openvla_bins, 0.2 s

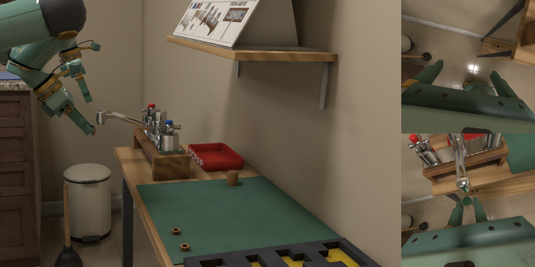R -287 -15 1138, 58 71 39, 30 26 -92, 24. L -366 -124 1454, 29 90 34, 29 25 -92, 110. Base. Camera 385, 4 -97 -25

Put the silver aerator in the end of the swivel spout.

130 128 128 128 128 128 0 128 128 128 128 128 128 255 128 128 128
